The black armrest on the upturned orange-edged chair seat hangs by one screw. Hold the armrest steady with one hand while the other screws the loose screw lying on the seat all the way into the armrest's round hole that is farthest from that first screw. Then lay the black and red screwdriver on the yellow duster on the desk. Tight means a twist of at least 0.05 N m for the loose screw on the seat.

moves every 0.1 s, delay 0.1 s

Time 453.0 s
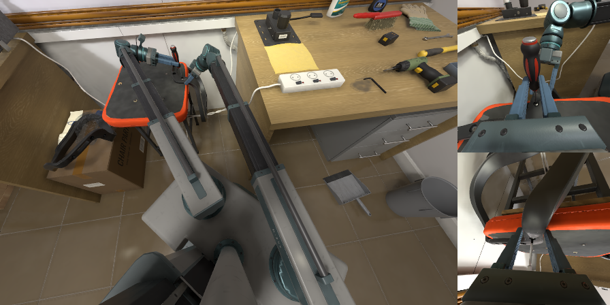C563 R441656447436574521472504404047e490609410 L437630449594532511512500401020e391609420

L501496502501456500500
L500497502500450500500
L499497502500448500500
L498498501500449500500
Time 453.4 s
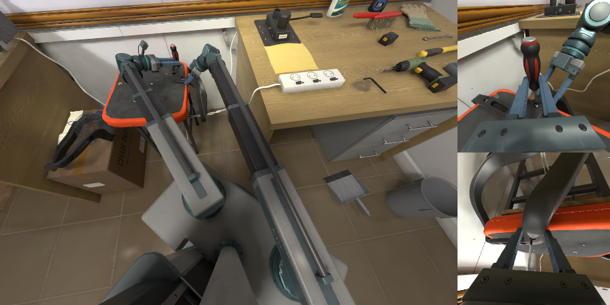C563 R441656447436574521472504404047e490609410 L437630451572531562565500424020e405609391

L497498501500452500500
L497499499500455500500
L497498498500463500500
L498496499501473501500
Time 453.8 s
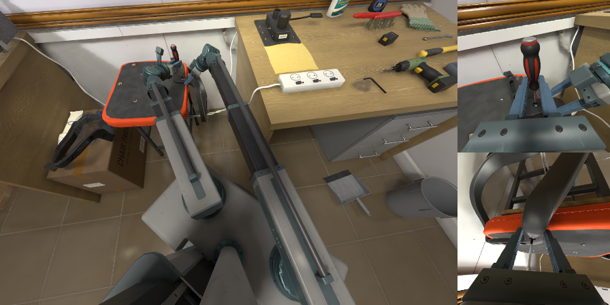C563 R441656447436574521472504404047e489609410 L436630451515533593599499484020e437609370

L500497500501480501500
L500498500500485500500
L500498500500490500500
L500498500500495500500
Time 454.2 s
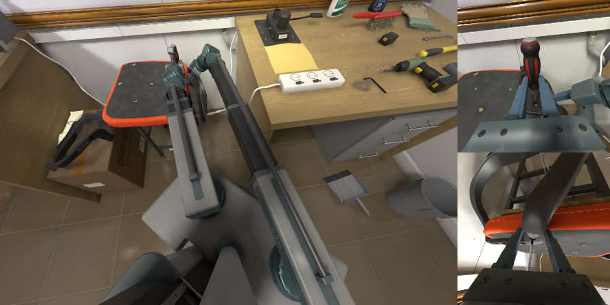C563 R441656447436574521472504404047e489609410 L435630451484532593599500517020e452609369

hold
hold
L500500499
L500501499499500500500
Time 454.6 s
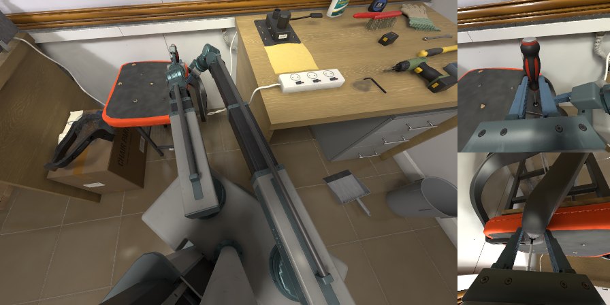C563 R441656447436574521472504404047e489609410 L435630451480532593598500521020e454609369

hold
L500500500
L500500500499501500500
L500500500499503500500
